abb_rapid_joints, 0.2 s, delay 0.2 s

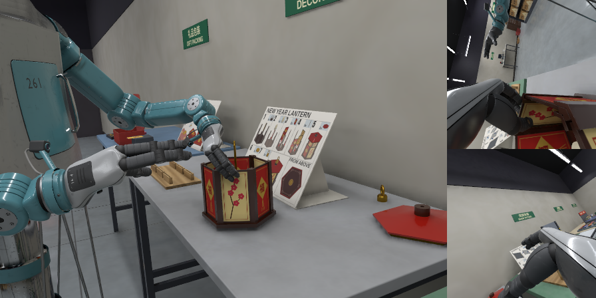R joints -32 14 0 125 32 10 44, 380 -224 265, 78 61 -13, 60 -68 43, 96, tips 15 -12 123, 21 106 124, 4 106 125. L joints 34 32 -42 90 78 -50 -88, 504 101 148, 55 -20 -81, 20 97 -11, 20, tips 15 -29 124, 21 -64 126, 4 -65 126. Torso joints 457. Base. Camera 465 -773 385, 2 98 -19, 100 -4 -7
T_ROB_R: MoveAbsJ [-32.4,13.8,-0.3,125.4,32.4,9.6,43.6], vmax, fine, tool0;
T_ROB_R: g_MoveTo 96.0;
T_ROB_R: Set_thumb [15.0,-12.0,123.1];
T_ROB_R: Set_index [21.2,105.6,124.3];
T_ROB_R: Set_middle [4.0,106.3,125.3];
T_ROB_L: MoveAbsJ [33.5,32.2,-42.3,90.0,77.9,-50.2,-88.4], vmax, fine, tool0;
T_ROB_L: g_MoveTo 20.0;
T_ROB_L: Set_thumb [15.2,-29.5,124.3];
T_ROB_L: Set_index [21.0,-64.4,125.9];
T_ROB_L: Set_middle [3.6,-64.6,125.7];
Set_torso [457.4];
Set_base [0.0,0.0,0.0];

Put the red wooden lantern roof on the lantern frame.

T_ROB_L: MoveAbsJ [34.4,34.4,-41.5,94.8,77.3,-52.2,-83.9], vmax, fine, tool0;
T_ROB_L: g_MoveTo 20.6;
T_ROB_L: Set_thumb [15.3,-28.7,124.4];
T_ROB_L: Set_index [20.9,-64.5,125.9];
T_ROB_L: Set_middle [3.7,-65.2,125.7];
Set_base [0.3,-0.2,0.0];
